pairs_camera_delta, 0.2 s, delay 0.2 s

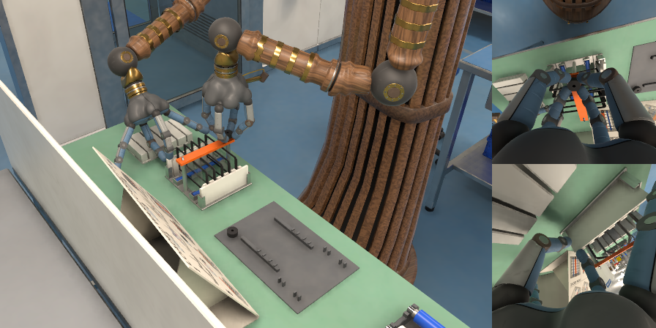R -225 -27 1437, 41 91 6, 48 -16 -86, 20, tips 0 -20 179, 146 0 157, 0 20 179, -146 0 157. L -50 -87 1403, 0 79 62, 95 20 -25, 24, tips 0 22 178, 21 0 179, 0 -22 179, -22 0 179. Base. Camera 928, 0 -79 -62

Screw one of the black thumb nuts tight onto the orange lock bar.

R: position x=+0 y=+3 z=+3 rotation rx=+0.5 ry=-0.1 rz=+0.4 grip=-15 thumb thumb_x=+0 thumb_y=+0 thumb_z=+0 index index_x=-1 index_y=+0 index_z=+0 middle middle_x=-4 middle_y=-8 middle_z=-4 ring ring_x=+0 ring_y=+0 ring_z=+0 | L: position x=+1 y=+0 z=-1 rotation rx=+0.2 ry=+34.4 rz=+26.6 grip=-15 thumb thumb_x=+0 thumb_y=-5 thumb_z=-3 index index_x=-8 index_y=+0 index_z=-4 middle middle_x=+1 middle_y=+8 middle_z=-4 ring ring_x=+8 ring_y=-1 ring_z=-4 | base forward=+0 left=+0 turn_left=+0.0
